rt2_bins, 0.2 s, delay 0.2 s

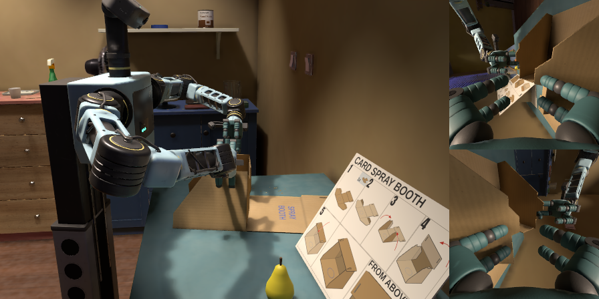R 364 -14 183, 1 93 -36, 1 36 93, 42, tips 19 -29 114, 19 28 113, -19 29 113, -19 -29 113. L 366 118 204, -3 -93 -38, 1 38 -93, 42, tips 19 30 114, 19 -29 113, -19 -29 113, -19 29 113. Base. Camera 446 -1116 552, -8 96 -28, 100 8 -1

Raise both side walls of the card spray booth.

0 128 134 114 128 128 128 161 128 128 128 128 128 128 128 128 128 128 128 128 128 126 127 128 128 128 161 128 128 128 128 128 128 128 128 128 128 128 128 128 128 128
